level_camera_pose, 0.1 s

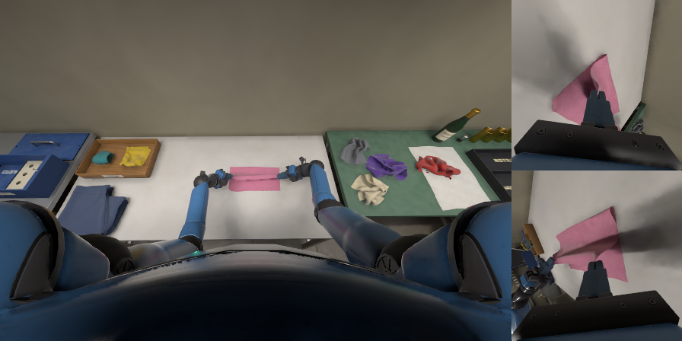R 141 876 464, -71 69 14, 69 72 -8, 2. L -152 877 465, 44 72 54, 45 -69 56, 2. Base. Head 0 60. Camera 946, 0 87 50, 100 0 0
R535719366429569514569572492002 L462719366544572554545431556002 B500500500 E500500

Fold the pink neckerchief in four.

R535722364430570514569572490000 L462723364544572554545431556001
